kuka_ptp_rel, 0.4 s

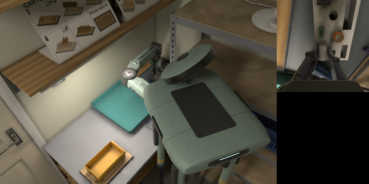R joints -37 102 92 91 -102 -88 -16, 769 -90 58, 0 0 -100, -62 -78 0, 29. Torso joints 618. Base. Camera -563 380 1300, 68 -15 -71, -30 -95 -9

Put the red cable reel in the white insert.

PTP_REL {A1 -3.32, A2 2.24, A3 -2.26, A4 3.73, A5 -2.25, A6 -1.21, A7 -3.24}
